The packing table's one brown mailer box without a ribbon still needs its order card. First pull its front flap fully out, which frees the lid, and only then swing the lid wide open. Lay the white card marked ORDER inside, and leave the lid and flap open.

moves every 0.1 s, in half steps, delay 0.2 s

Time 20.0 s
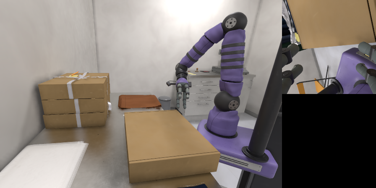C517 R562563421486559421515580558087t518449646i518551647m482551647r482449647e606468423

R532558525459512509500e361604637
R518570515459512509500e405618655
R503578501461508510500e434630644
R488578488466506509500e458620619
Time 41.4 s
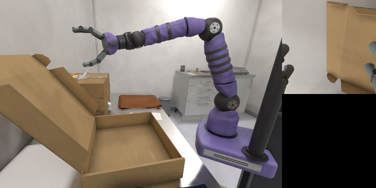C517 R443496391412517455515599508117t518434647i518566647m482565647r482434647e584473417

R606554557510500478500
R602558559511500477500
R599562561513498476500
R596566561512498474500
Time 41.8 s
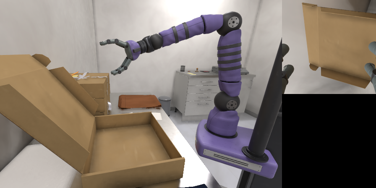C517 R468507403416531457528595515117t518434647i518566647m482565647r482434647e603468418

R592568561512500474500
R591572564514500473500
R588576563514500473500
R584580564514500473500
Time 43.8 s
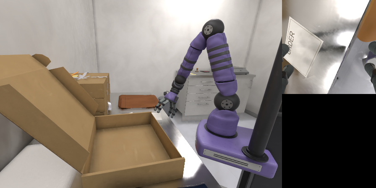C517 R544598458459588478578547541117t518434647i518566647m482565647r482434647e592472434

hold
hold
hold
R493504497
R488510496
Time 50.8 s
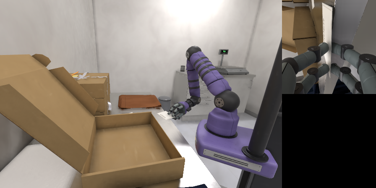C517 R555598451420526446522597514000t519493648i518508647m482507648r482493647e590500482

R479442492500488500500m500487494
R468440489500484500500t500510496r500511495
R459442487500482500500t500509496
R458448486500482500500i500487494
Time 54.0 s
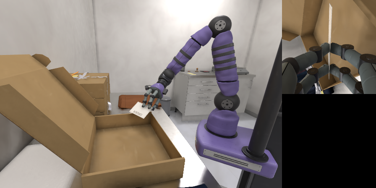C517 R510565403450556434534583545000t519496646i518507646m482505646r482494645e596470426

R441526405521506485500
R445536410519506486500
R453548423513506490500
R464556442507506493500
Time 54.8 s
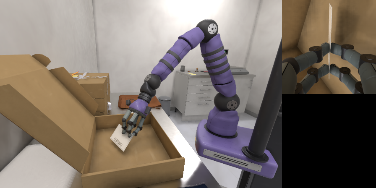C517 R491582371458577451550564558000t519496646i518507646m482505646r482494645e576476416

R512528512
R513526513m500490496r500510496
R509524511
R505522509
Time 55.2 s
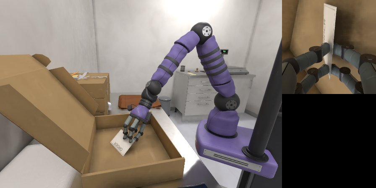C517 R492588372458577452551564558000t519496646i518507646m482506646r482494645e572478419

R503512505
R501504502i500484492m500488494
hold
hold
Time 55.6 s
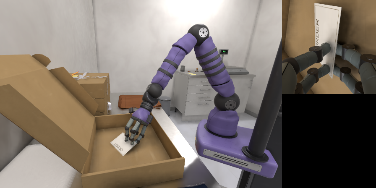C517 R493592374458576451550565557000t519496646i518508647m482507647r482494645e570480421

Rt500505498i500492496m500493497r500505498
Rt500501500i500499500m500500501r500501500
Rt500499500i500501500m500501500r500499500
Rt500498500i500501500m500501500r500498500
Rt500497500i500501499m500501499r500497500
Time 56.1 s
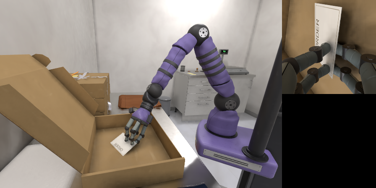C517 R493592374458576451550564557000t519496647i518509647m482508647r482494645e570480421

Rt500497500i500502499m500502499r500496500
Rt500490500i500507499m500507499r500491501
Ri500506500m500506500r500493501
Rt500494500i500503500m500504500r500496501
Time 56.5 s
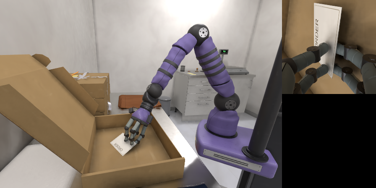C517 R493592374458577452551564558003t519493647i518511647m482510647r482491645e570480421

Ri500499500
R505500504
R509500511i500499500
R515496517
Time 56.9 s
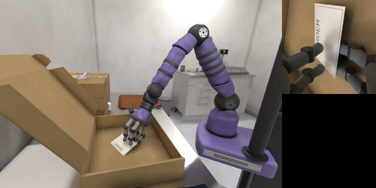C517 R493592374458577452551564558016t519485647i518516647m482515647r482485647e570480421

R517492520
R516482518
R513466513
R509442511t500495500i500506500m500506500r500494500
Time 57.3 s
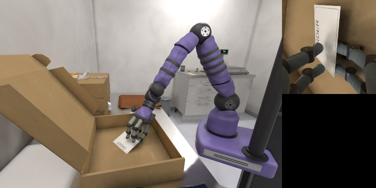C517 R496591377458577452551564558015t519484647i518515647m482515647r482485647e572478422

R508422514498498501500t500489500i500511500m500511500r500489500
R506410522497498502500t500484500i500516500m500516500r500484500
R505406532495496503500t500483500i500518500m500518500r500482500
R503404540494494506500t500487500i500514500m500514500r500486500
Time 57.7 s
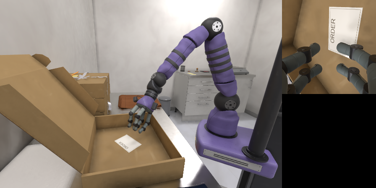C517 R499577381457576451550565557028t519477647i518522647m482521647r482479647e583473420

R502404546493494507500t500493500
R503412543491494505500
R501426537491494505500
R501446528493496504500
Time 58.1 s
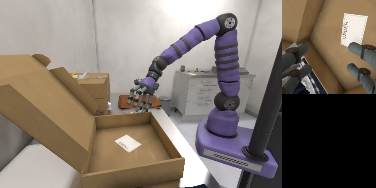C517 R499556389456572446545570556059t519462647i518537647m482537647r482463647e597469419

R500464519
R499480510498498501500
hold
hold
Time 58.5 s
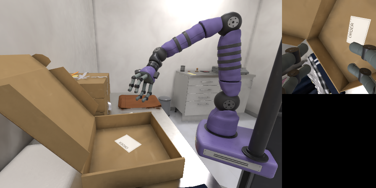C517 R500545395456568442542573554059t519462647i518538647m482538647r482462647e602468419

hold
hold
hold
hold
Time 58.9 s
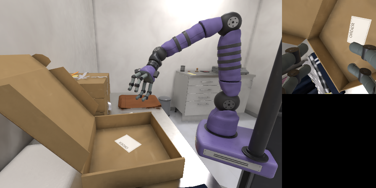C517 R500544395456568441541573554059t519462647i518538647m482538647r482462647e602468419

hold
hold
hold
hold
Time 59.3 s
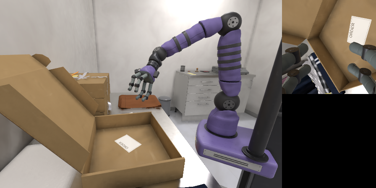C517 R500545395456568441541573554059t519462647i518538647m482538647r482462647e602468419

done
